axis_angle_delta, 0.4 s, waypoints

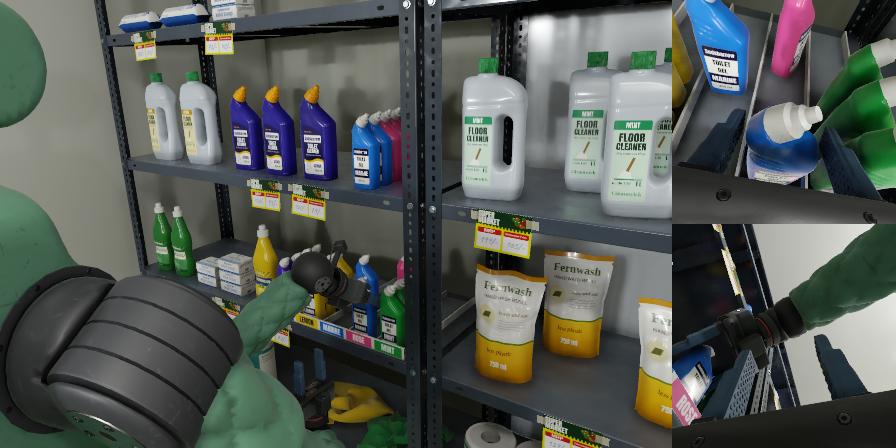R 713 -46 -1, 0 0 100, -97 26 0, 55. L 855 -132 97, 77 -25 -59, -31 -95 0, 69. Base. Camera -236 -583 642, 86 41 -29, 41 -91 -6

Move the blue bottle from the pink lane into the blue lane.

right position: 0.0 0.0 0.0; rotation: 0.59 0.10 -0.80 0.1
left position: 0.0 0.0 0.0; rotation: 0.70 0.71 0.05 0.1; gripper: 3.4
base: 0.0 0.0 0.0
